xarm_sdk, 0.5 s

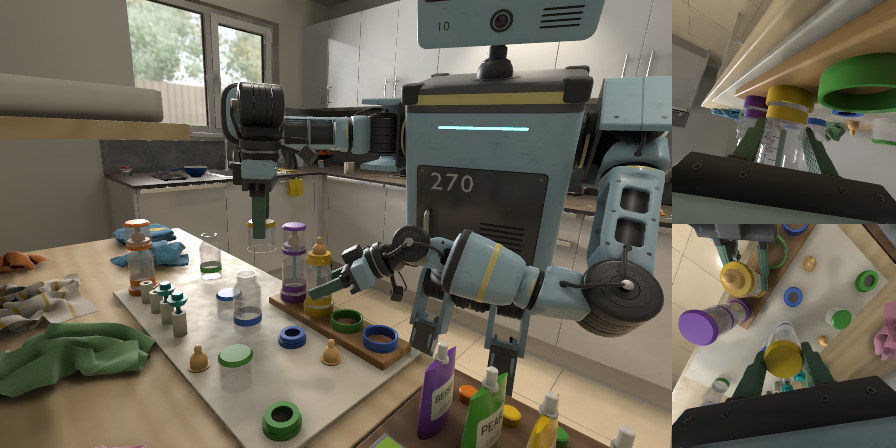R 451 -296 213, 2 0 -100, 81 58 1, 47. L 350 -234 75, 29 -81 -51, 94 33 1, 50. Base. Camera 907 128 380, -83 -49 -25, -51 86 3
right.set_servo_cartesian([450.7, -295.6, 212.7, 179.3, 0.5, 125.6])
right.set_gripper_position(365)
left.set_servo_cartesian([350.0, -233.8, 75.2, 178.7, 59.4, 108.0])
left.set_gripper_position(386)
base.move(0.0, 0.0, 0.0)

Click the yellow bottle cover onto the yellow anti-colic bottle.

right.set_servo_cartesian([358.8, -240.3, 234.7, 179.6, 0.2, 135.8])
right.set_gripper_position(298)
left.set_servo_cartesian([350.0, -233.6, 75.1, 178.7, 59.4, 108.0])
left.set_gripper_position(308)
base.move(0.1, 0.0, 0.0)
